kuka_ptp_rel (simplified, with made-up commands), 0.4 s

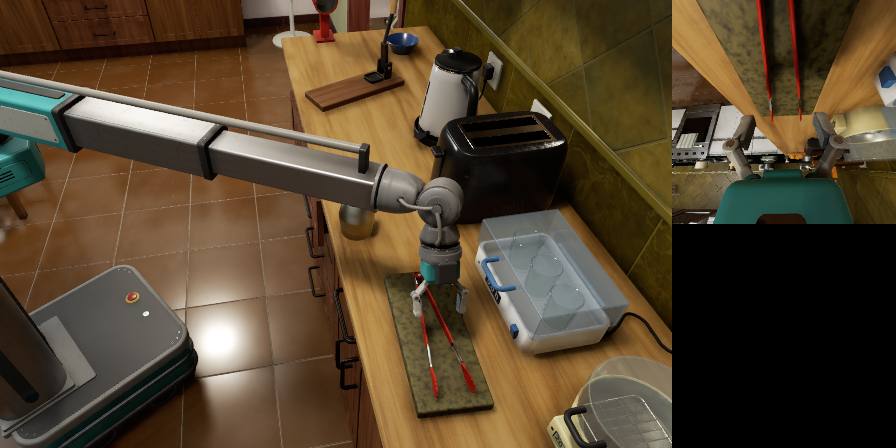R joints 64 280 280 -24 -78 65, 453 -1004 90, -27 -35 -90, 80 -60 0, 62. Torso joints 665. Camera -23 -1247 785, 50 52 -69, 72 -69 0

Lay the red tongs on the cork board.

PTP_REL {A1 -0.01, A2 0.1, A3 0.1, A4 0.06, A5 -0.04, A6 -0.01}
SET_torso({t1 10.6})
